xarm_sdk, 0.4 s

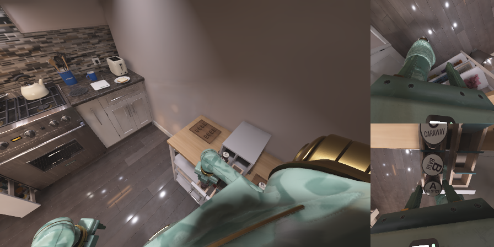R 241 -261 994, -1 -1 -100, -87 -49 1, 51. L 271 235 1017, 0 -1 -100, 82 -57 1, 71. Base. Head -31 45. Camera 82 -43 1660, 61 -37 -70, -52 -85 0
right.set_servo_cartesian([240.9, -261.3, 994.2, 179.3, -0.1, -61.0])
right.set_gripper_position(396)
left.set_servo_cartesian([271.4, 235.2, 1017.3, 179.6, 0.1, 55.2])
left.set_gripper_position(548)
base.move(0.0, 0.0, 0.0)
head.move(-31.4, 44.8)

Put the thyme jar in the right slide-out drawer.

right.set_servo_cartesian([214.8, -294.8, 1031.5, 179.3, -0.1, -61.0])
left.set_servo_cartesian([271.2, 235.3, 1017.3, 179.6, 0.1, 55.2])
head.move(-31.3, 44.8)
